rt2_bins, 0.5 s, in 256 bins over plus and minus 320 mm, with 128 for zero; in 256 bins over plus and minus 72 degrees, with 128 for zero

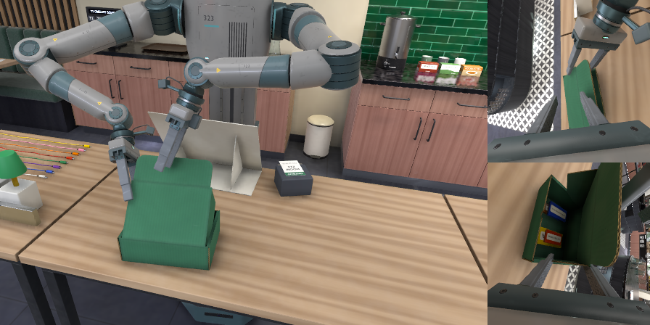R 564 -200 146, 63 35 -69, 74 1 67, 76. L 570 -99 272, 33 -34 -88, -94 -1 -35, 57. Base. Camera 1335 181 724, -87 -7 -48, -11 99 4

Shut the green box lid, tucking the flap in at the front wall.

0 128 128 128 128 128 128 106 118 128 113 128 140 128 142 128 128 128
